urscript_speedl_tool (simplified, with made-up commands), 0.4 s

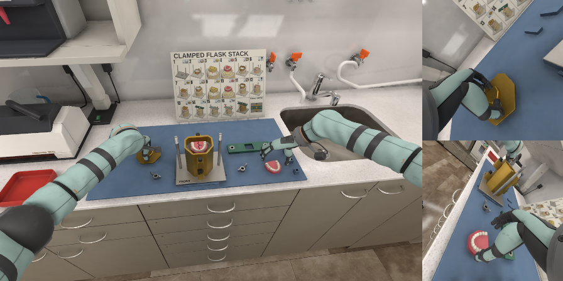R 227 528 450, -2 100 1, -96 -2 29, 67, tips 13 0 105, 18 79 106, 3 79 106. L -233 567 507, 0 100 1, 11 1 -99, 14, tips 14 -21 91, 15 -57 92, 5 -37 53. Camera 582, 1 69 72, 100 -1 0

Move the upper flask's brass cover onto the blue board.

right: speedl(in_tool([0.000, 0.000, 0.000, 0.00, 0.00, 0.00]), a=5)
right: rq_move(43)
right: set_thumb([0.000, 0.000, 0.000])
right: set_index([0.000, 0.000, 0.000])
right: set_middle([0.000, 0.000, 0.000])
left: speedl(in_tool([-0.001, 0.000, -0.005, 0.00, 0.00, 0.00]), a=5)
left: rq_move(204)
left: set_thumb([-0.003, 0.042, 0.017])
left: set_index([-0.007, -0.044, 0.021])
left: set_middle([0.000, 0.000, 0.000])
